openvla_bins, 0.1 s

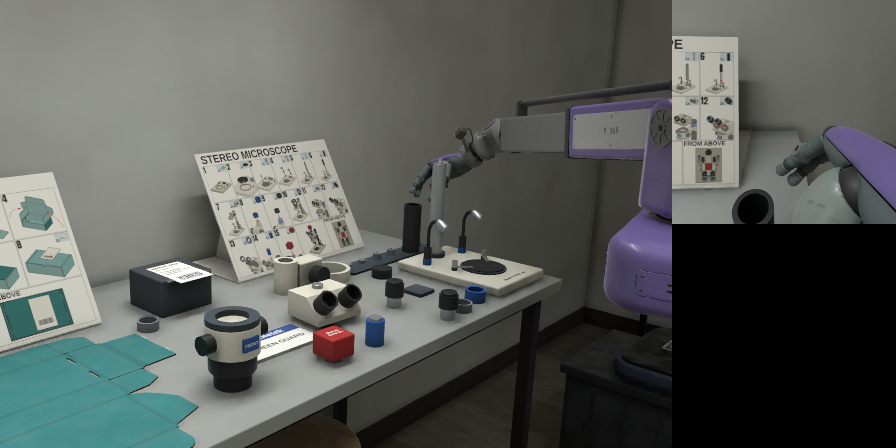R 218 -76 1873, -54 84 -7, -46 -22 86, 56, tips 15 12 122, 24 83 123, 6 83 123, -9 31 78, -18 32 70. Base. Camera 530, 3 -97 -24

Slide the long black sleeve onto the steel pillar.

125 132 127 128 128 128 152 128 128 128 128 128 128 128 128 128 128 128 128 128 128 128 128 128 128
